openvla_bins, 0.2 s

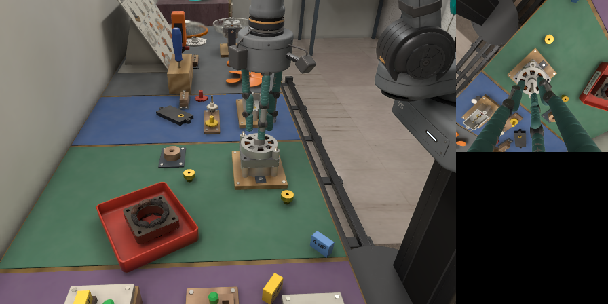R 68 -52 745, 0 83 56, 5 56 -83, 34. Base. Camera 489, -1 -83 -56

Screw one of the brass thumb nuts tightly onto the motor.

123 111 116 128 112 118 67 128 128 128
